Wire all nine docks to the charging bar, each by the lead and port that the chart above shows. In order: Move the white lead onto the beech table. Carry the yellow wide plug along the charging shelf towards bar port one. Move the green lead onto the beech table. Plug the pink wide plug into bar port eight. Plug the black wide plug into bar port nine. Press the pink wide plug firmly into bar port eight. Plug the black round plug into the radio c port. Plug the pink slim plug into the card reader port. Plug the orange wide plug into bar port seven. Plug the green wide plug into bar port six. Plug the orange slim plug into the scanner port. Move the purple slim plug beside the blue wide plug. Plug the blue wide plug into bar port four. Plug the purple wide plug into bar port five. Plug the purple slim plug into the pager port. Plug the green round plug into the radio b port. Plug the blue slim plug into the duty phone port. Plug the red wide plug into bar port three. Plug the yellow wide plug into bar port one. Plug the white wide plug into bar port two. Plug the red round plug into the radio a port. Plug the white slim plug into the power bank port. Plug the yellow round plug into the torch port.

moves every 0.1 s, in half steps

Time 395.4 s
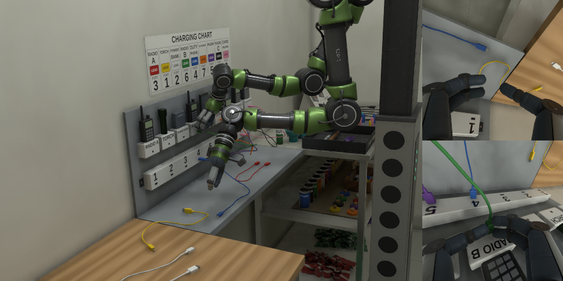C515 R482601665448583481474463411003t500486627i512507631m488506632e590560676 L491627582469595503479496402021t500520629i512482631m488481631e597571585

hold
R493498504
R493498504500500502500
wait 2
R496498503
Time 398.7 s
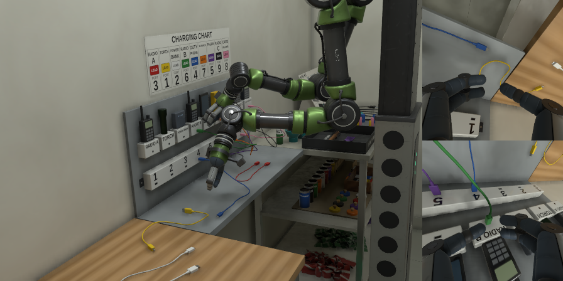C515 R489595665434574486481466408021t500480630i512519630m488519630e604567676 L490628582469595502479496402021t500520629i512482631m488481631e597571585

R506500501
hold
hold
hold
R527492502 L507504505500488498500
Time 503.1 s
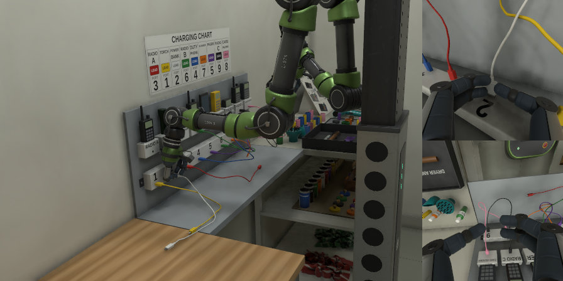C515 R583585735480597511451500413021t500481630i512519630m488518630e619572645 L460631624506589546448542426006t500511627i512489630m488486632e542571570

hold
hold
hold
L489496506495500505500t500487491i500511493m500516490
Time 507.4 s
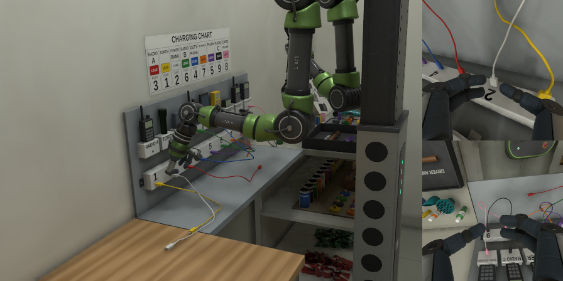C515 R583585735480597511451500413021t500481630i512519630m488518630e619572645 L464622618490585552441537429021t500519629i512482630m488481631e556573562

L574456484
L602444491
L625438502500502500500
L641438519500508500500
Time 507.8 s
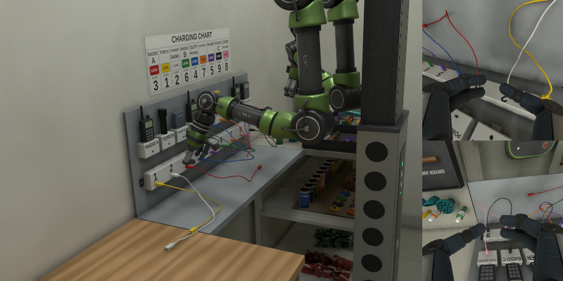C515 R583585735480597511451500413021t500481630i512519630m488518630e619572645 L482613617490585552440537429021t500519629i512482630m488481631e568572555

L646444535498516502500
L646454553497524505500
L643464566493532506500
L637474577491540508500
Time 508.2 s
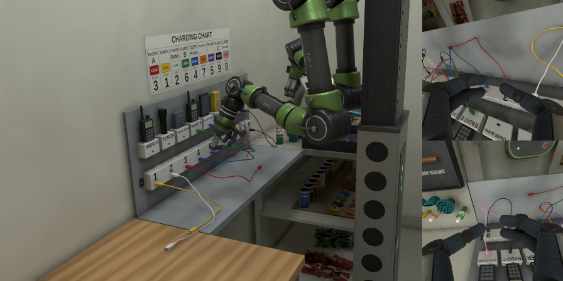C515 R583585735480597511451500413021t500481630i512519630m488518630e619572645 L506605626494586551430532436021t500519629i512482630m488481631e574570543

L633482587491546508500
L629490598490552510500
L625498607488558513500
L618508614486564513500
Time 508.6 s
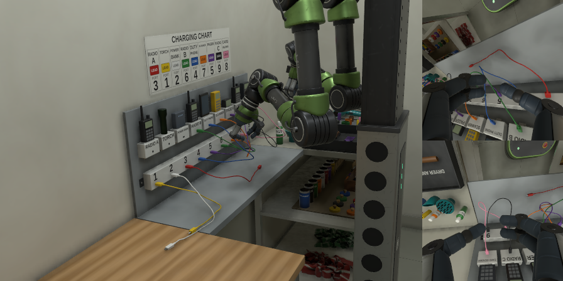C515 R583585735480597511451500413021t500481630i512519630m488518630e619572645 L528604642502589545412523459021t500519629i512482630m488481631e565571542

L613516619486568513500
L606528623486570513500
L600540624485572515500
L589556624485574517500
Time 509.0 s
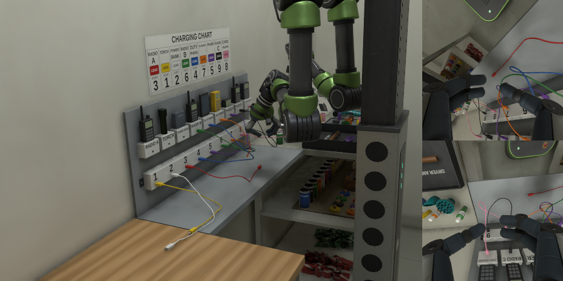C515 R583585735480597511451500413021t500481630i512519630m488518630e619572645 L545609663510594534401512496021t500519629i512482630m488481631e559573558

L579570622485572517500
L565590615487568515500
L551608606488560513500
L529622590491544508500
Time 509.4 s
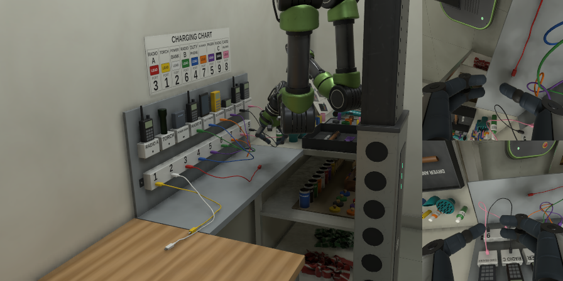C515 R583585735480597511451500413021t500481630i512519630m488518630e619572645 L556625682512597521406505533021t500519629i512482630m488481631e560571576

L510628576495530505500
L487616556
L474598542
L469568529
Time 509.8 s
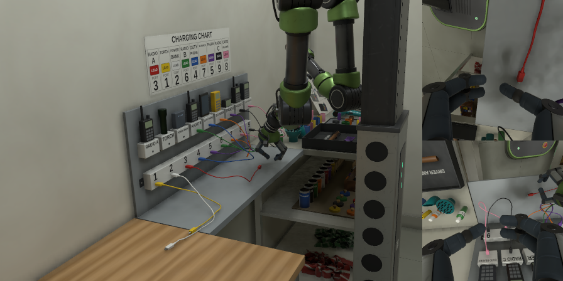C515 R583585735480597511451500413021t500481630i512519630m488518630e619572645 L554644692513598518409504541021t500519629i512482630m488481631e560568590

L469544519
L479522508
hold
L498502498
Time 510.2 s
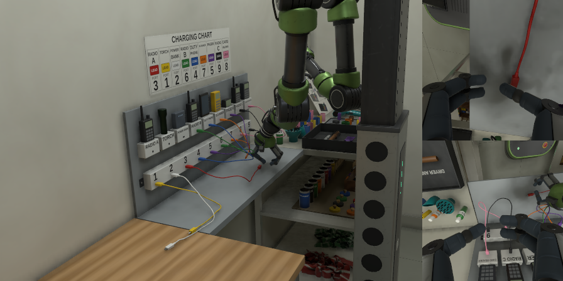C515 R583585735480597511451500413021t500481630i512519630m488518630e619572645 L551649694513597518409504541021t500519629i512482630m488481631e559567594

hold
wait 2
L493500504500502502500
L483502508500504502500
L476504511500504502500
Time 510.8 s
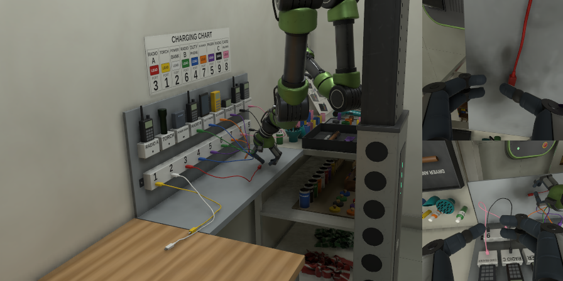C515 R583585735480597511451500413021t500481630i512519630m488518630e619572645 L549649695512598518409503542021t500519629i512482630m488481631e559566595

L474506512500504502500
L476506511500504502500
L476506511500504502500
L476504511500504502500
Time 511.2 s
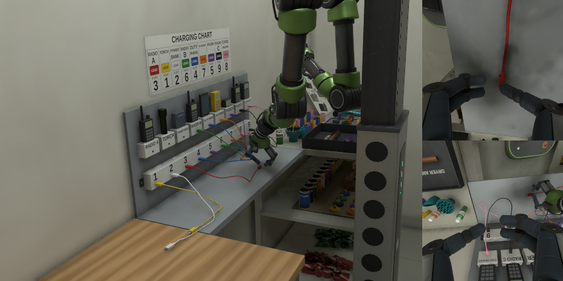C515 R583585735480597511451500413021t500481630i512519630m488518630e619572645 L545650697512598518410502544021t500519629i512482630m488481631e558565598

L476504511500504502500
L483514508
L491522504
L498526500
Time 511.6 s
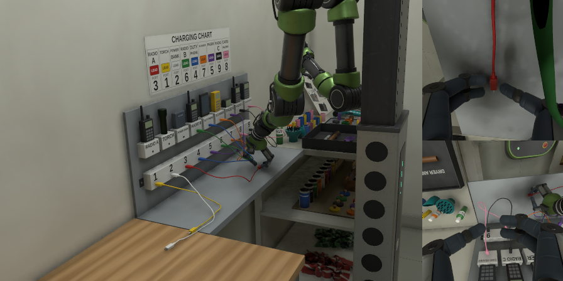C515 R583585735480597511451500413021t500481630i512519630m488518630e619572645 L542653699511598518411502546021t500519629i512482630m488481631e556563602

L501524496
L501514496
L502506498
Lt500501501i500499501
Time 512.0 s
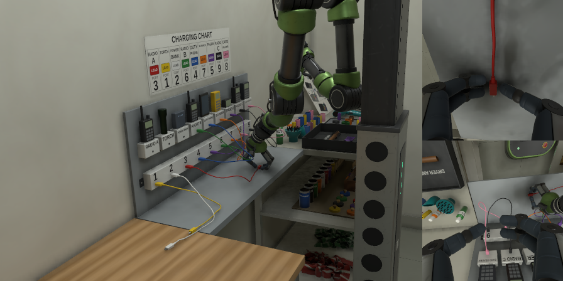C515 R583585735480597511451500413021t500481630i512519630m488518630e619572645 L542655699511598518411502546020t500519629i512482630m488481631e556562603

hold
hold
Lt500496501i500504501m500505500
hold
Lt500496501i500504501m500505500
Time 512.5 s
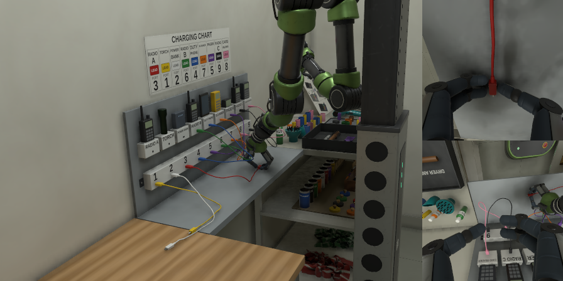C515 R583585735480597511451500413021t500481630i512519630m488518630e619572645 L542655699511598518411501546014t500516629i512485630m488485631e556562604

Lt500496501i500504501m500505500
Lt500496501i500504501m500505500
Lt500495501i500504501m500505500
Lt500498499i500501500m500502499
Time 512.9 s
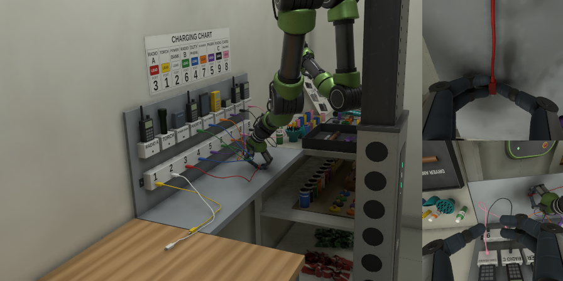C515 R583585735480597511451500413021t500481630i512519630m488518630e619572645 L542655700511598518411501546008t500513630i512488631m488488632e556562604

L503506493t500493496i500505498m500506497
Lt500489493i500509496m500509495
Lt500488493i500509496m500510495
Lm500509495
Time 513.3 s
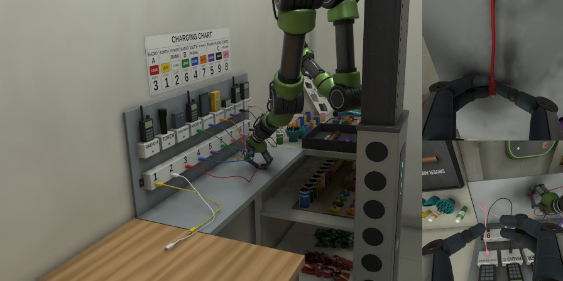C515 R583585735480597511451500413021t500481630i512519630m488518630e619572645 L542655699511598518411502546006t500512629i512488630m488489631e556562604

hold
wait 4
L507500492
L516496490
L531492483
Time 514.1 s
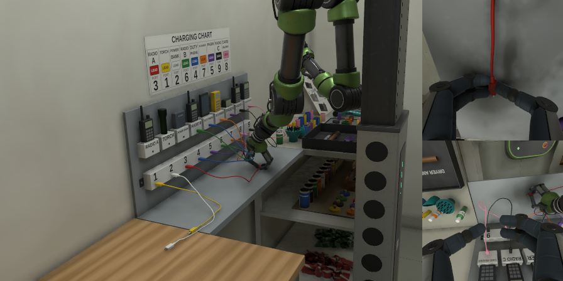C515 R583585735480597511451500413021t500481630i512519630m488518630e619572645 L543655699511598518411502546006t500511628i512488630m488489631e557563603

L544490476502498502500
L556484464502494502500t500493497i500507497m500507497
L561480450502490502500
L555478441500486500500t500493496m500507496
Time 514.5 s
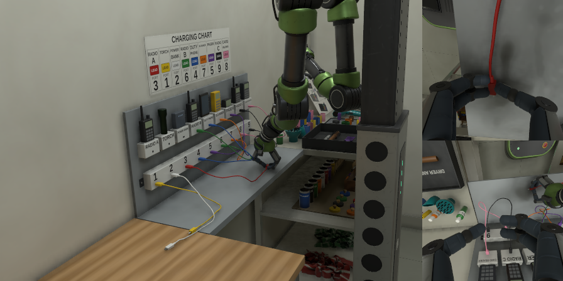C515 R583585735480597511451500413021t500481630i512519630m488518630e619572645 L551653694510598519410501543006t500511629i512488631m488489631e560566595

L544478438500484500500t500492495m500508495
L528480441500484500500t500491494i500508495m500509495
L516482450500486500500t500490494i500509495
L505488466
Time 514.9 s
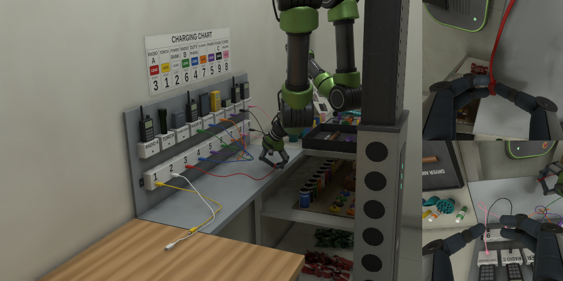C515 R583585735480597511451500413021t500481630i512519630m488518630e619572645 L557649684508598520406500535005t500511628i512488631m488489631e561570585

L503494483t500492496i500508496
Lt500494497i500507497m500507496
hold
hold
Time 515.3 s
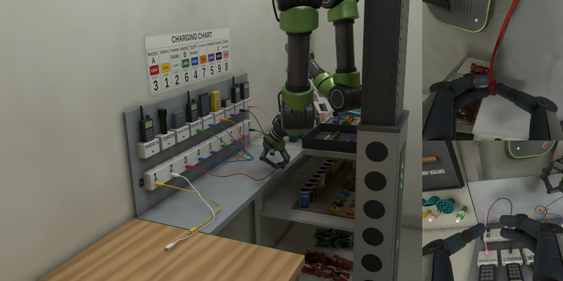C515 R583585735480597511451500413021t500481630i512519630m488518630e619572645 L557649682508598520406500533006t500511629i512488631m488489631e561570583

Lt500493496i500507496
L500496490500496500500
L499492476500492500500
L494486452500486500500
L485480430500480500500
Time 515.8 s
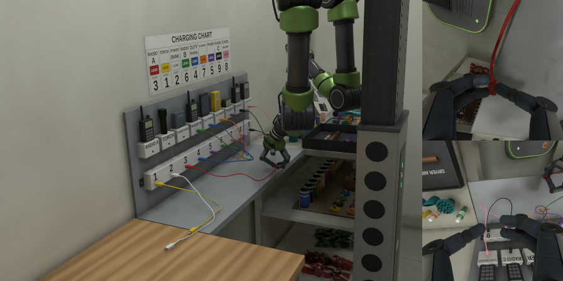C515 R583585735480597511451500413021t500481630i512519630m488518630e619572645 L557648679507598520404501530006t500511629i512488631m488489631e561571580

L472468408500474500500
L456460389502470502500
L440450382502468502500t500492495i500508495m500508495
L428440382502468502500t500491494i500509495m500509495
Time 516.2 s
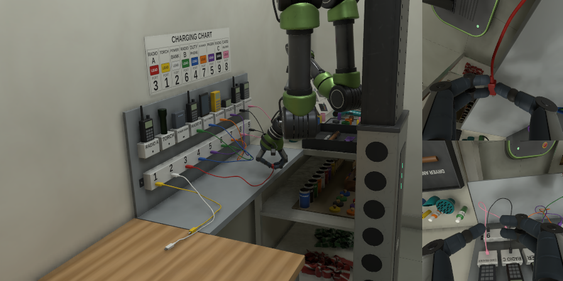C515 R583585735480597511451500413021t500481630i512519630m488518630e619572645 L552643665504598522401500516006t500511629i512488631m488489631e559573563

L422432392502468500500t500490494
L419424398502466500500
L417420407504464499500
L414414412504462501500
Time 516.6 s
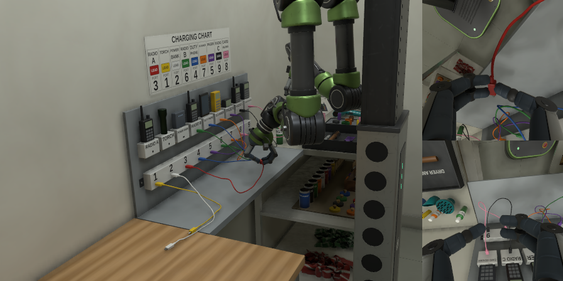C515 R583585735480597511451500413021t500481630i512519630m488518630e619572645 L536629645499597524400501494005t500511628i512488631m488489631e560572547

L413412416504460501500
L411412418504460501500
L410412421504458501500
L408412421504456501500
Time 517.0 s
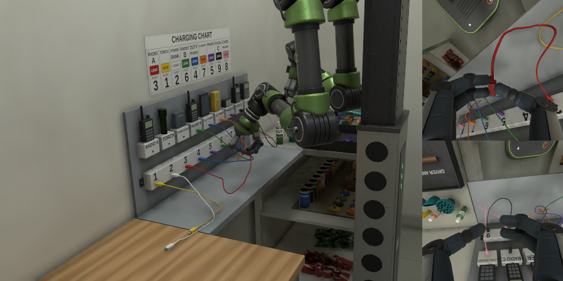C515 R583585735480597511451500413021t500481630i512519630m488518630e619572645 L521614631494596527404502471005t500511628i512488631m488489631e565570539

L405414420507454503500
L405416420507454503500
L403422416507454503500
L400430415506456501500
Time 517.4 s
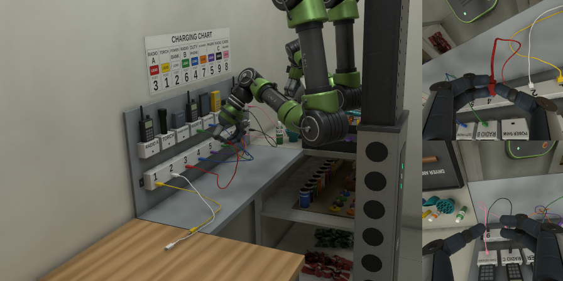C515 R583585735480597511451500413021t500481630i512519630m488518630e619572645 L505600617486595528415503447005t500511628i512488631m488489631e571570541

L395442410506458499500
L390458407507460496500
L383480410507464494500
L376504418506468491500
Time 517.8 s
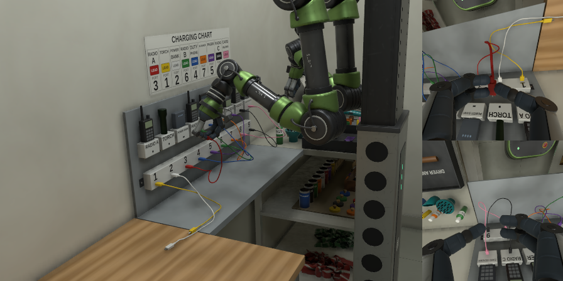C515 R583585735480597511451500413021t500481630i512519630m488518630e619572645 L487592602482594529430508429005t500511628i512488631m488489631e573571551

L373528441505474487500
L371546472503482485500
L380552503501490485500
L396548522500494490500
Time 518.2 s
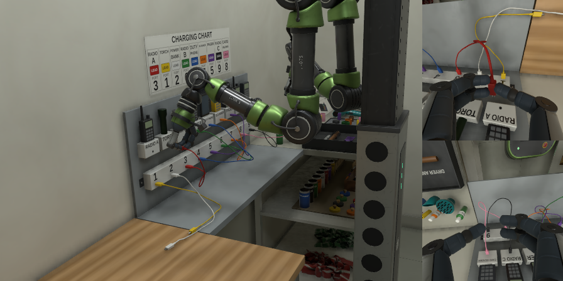C515 R583585735480597511451500413021t500481630i512519630m488518630e619572645 L466598596487595529441516421005t500511628i512488631m488489631e558573561

L422536529
L446524526500498498500t500491495i500510494
L469514517
Lt500493497i500508495m500508495
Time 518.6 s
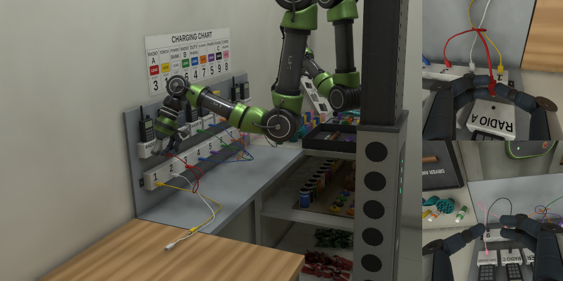C515 R583585735480597511451500413021t500481630i512519630m488518630e619572645 L454604600489595529442518420005t500511628i512488631m488489631e547572566

L496502501t500494498i500507496m500507496
hold
hold
hold
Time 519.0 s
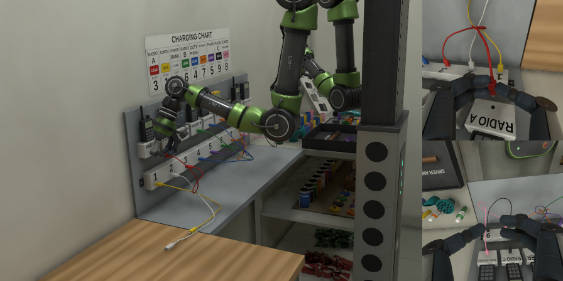C515 R583585735480597511451500413021t500481630i512519630m488518630e619572645 L454604600489595529442518420006t500512629i512488631m488489631e546572566

L491492504500504500500
L481486508498508500500
L475482509498510498500
L479486508498508498500
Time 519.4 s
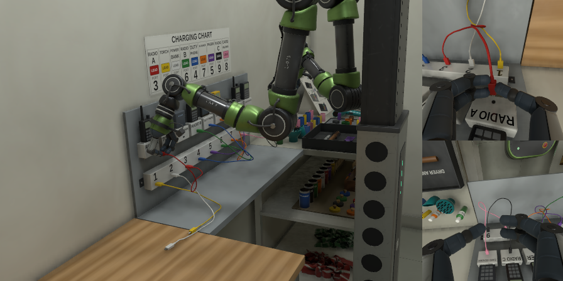C515 R583585735480597511451500413021t500481630i512519630m488518630e619572645 L451603602490595529440517422006t500512629i512488631m488489631e543571567

L485490507
L491496506
L495500503
L496500503
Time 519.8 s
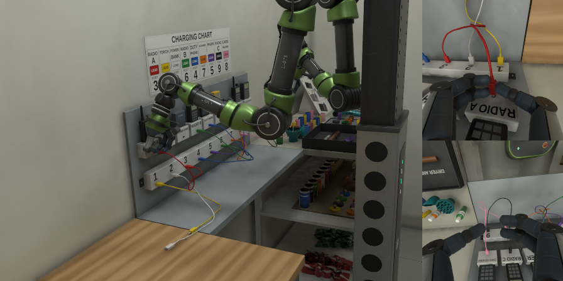C515 R583585735480597511451500413021t500481630i512519630m488518630e619572645 L449602603492596528438517423006t500511629i512488631m488489631e541571569

hold
Lt500492495i500508495
Lt500491495i500509495m500508496
Lt500490494i500510494m500509495
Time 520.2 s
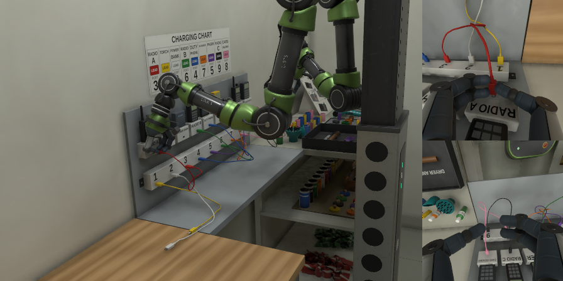C515 R583585735480597511451500413021t500481630i512519630m488518630e619572645 L449602603492595528438517423005t500511629i512488631m488489631e540570569

hold
Lt500489493i500511493m500510494
L500498498496502503500t500488492i500512492m500511494
L498496498495504503500i500513492
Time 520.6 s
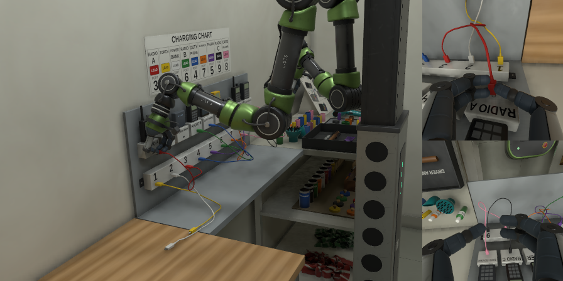C515 R583585735480597511451500413021t500481630i512519630m488518630e619572645 L448602603491596528438517423005t500511628i512488631m488489631e540571569

L498496498500504500500
L496498501507502496500m500512494
L494498501504502499500
L493498504496500503500
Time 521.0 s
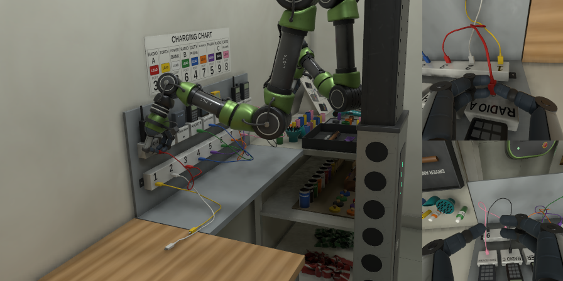C515 R583585735480597511451500413021t500481630i512519630m488518630e619572645 L448602603492595529437518425005t500510628i512488631m488489631e540570569

L493498504
L491498506500500502500
L493498504504500499500
hold
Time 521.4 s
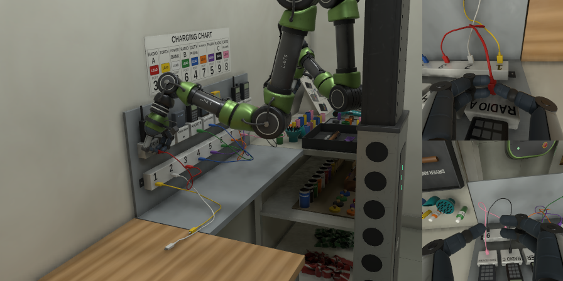C515 R583585735480597511451500413021t500481630i512519630m488518630e619572645 L448602603492596528436516425005t500510628i512488631m488489631e539570569

hold
L495500503
hold
Lt500486491i500514491m500513492
L493500504502500500500t500485490i500516490m500515491
L491500504504500497500
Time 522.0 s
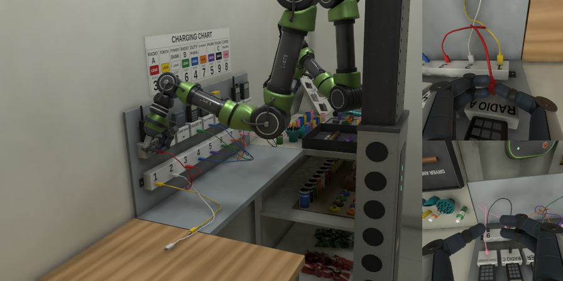C515 R584585735480597511451500413021t500481630i512519630m488518630e619572645 L448601603492595529437517425004t500510628i512488631m488489631e539570569

L489500506500500500500t500484490
L488500509495500503500
L486500509
L484500510500500502500
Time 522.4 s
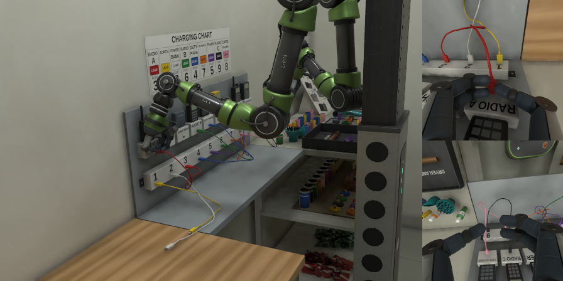C515 R584585735480597511451500413021t500481630i512519630m488518630e619572645 L447601604491596527437516424004t500510628i512488631m488489631e538570570

hold
L489500506504500499500
Lt500484488i500515491
hold
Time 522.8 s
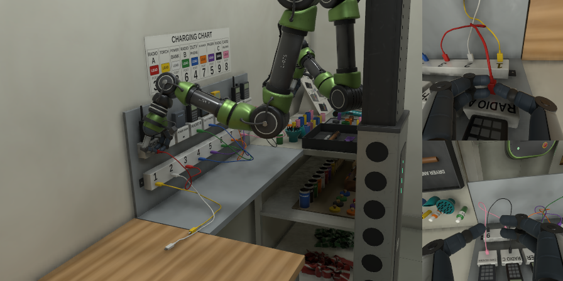C515 R584585735480597511451500413021t500481630i512519630m488518630e619572645 L447602604492596528437517425004t500510628i512488631m488489631e538570570

hold
L495498503
L498498500
L502498500
L504498499
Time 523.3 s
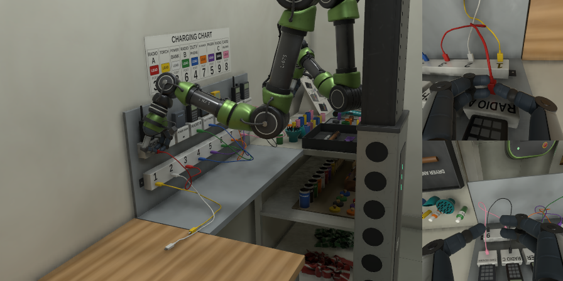C515 R583585735480597511451500413021t500481630i512519630m488518630e619572645 L447602604492595529437517425004t500510628i512488631m488489631e539570569

L504498499
hold
hold
L502500500t500491495i500508496m500508496
L500500500t500499500i500501500m500501500
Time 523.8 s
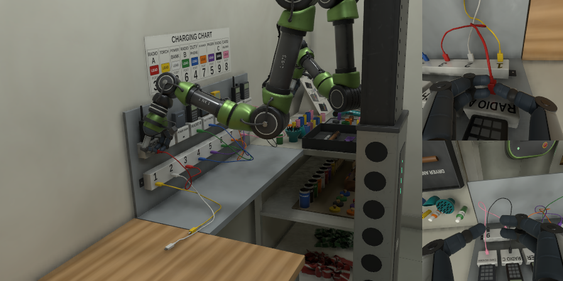C515 R583585735480597511451500413021t500481630i512519630m488518630e619572645 L447601604492595529437517425005t500510628i512488631m488489631e539570569

Lt500502500i500499500m500499500
Lt500503500i500497500m500497500
L500498500500500502500t500504499i500496499m500496500
L502496498501500504500t500506500i500494499m500493500
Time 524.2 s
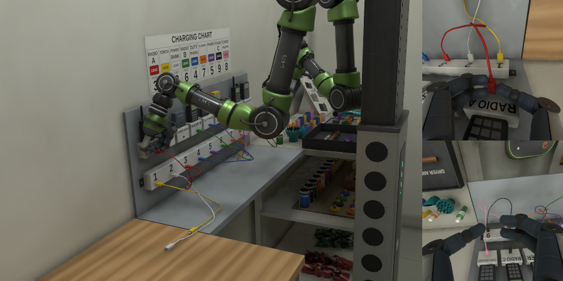C515 R583585735480597511451500413021t500481630i512519630m488518630e619572645 L446601604491595529436517425012t500514628i512484631m488486631e539570569

L505492495503500505500t500506501i500495499m500493500
L511486492506500509500i500497500m500496500
L514478487509500512500i500499500
L517470482510500516500i500501500
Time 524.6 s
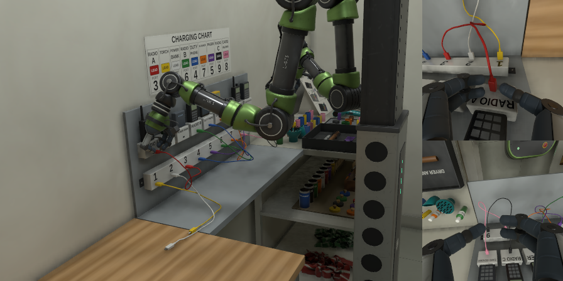C515 R583585735480597511451500413021t500481630i512519630m488518630e619572645 L447600603487594531436516425021t500519629i512481631m488481631e542571568

L520468479510500520500
L523470481510500520500
L518480486
L511490492504500507500
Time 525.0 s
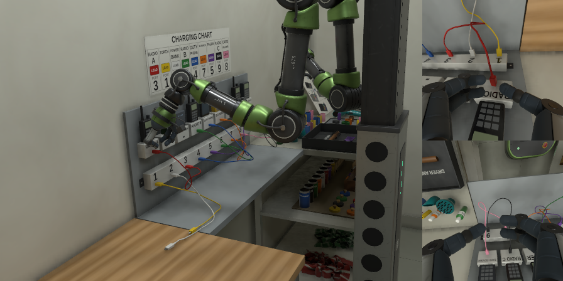C515 R583585735480597511451500413021t500481630i512519630m488518630e619572645 L451594600477590537434513426021t500519629i512481630m488481631e550572564

hold
hold
hold
L517494482500498500500
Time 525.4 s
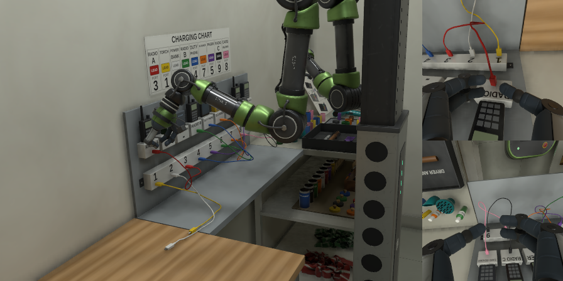C515 R583585735480597511451500413021t500481630i512519630m488518630e619572645 L451595600476590537434513426021t500519629i512482630m488481631e551572564

L533492462500494500500
L543504432497476496500
L544522409493456495500
L535542395490436492500
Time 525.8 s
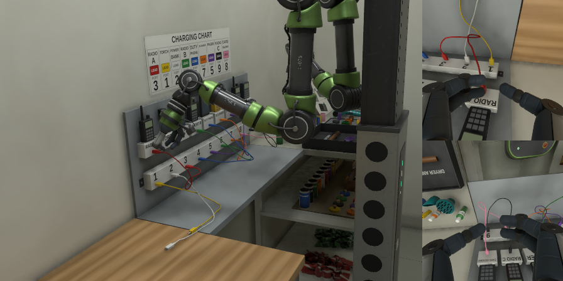C515 R583585735480597511451500413021t500481630i512519630m488518630e619572645 L457596588472591531447512416021t500519629i512482630m488481631e558573561

L524554391487424488500
L512564393489416486500
L507570396488412484500
L503576399490412484500
